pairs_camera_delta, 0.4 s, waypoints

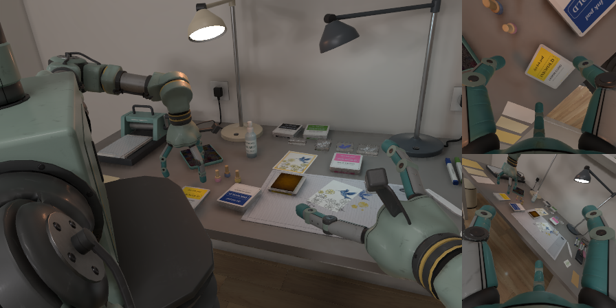R 178 66 491, -14 -24 96, 98 -14 11, 142, tips 0 -82 147, 71 41 147, -71 41 147. L -118 43 1034, 11 88 47, 60 32 -73, 119, tips 0 68 146, 59 -33 147, -59 -33 147. Camera 1309, -8 -90 -43

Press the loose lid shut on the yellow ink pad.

R: position x=+0 y=+0 z=-1 rotation rx=+0.1 ry=+0.0 rz=+0.0 | L: position x=+6 y=+70 z=+35 grip=+1 thumb thumb_x=+0 thumb_y=+1 thumb_z=+0 index index_x=+0 index_y=+0 index_z=+0 middle middle_x=+0 middle_y=+0 middle_z=+0
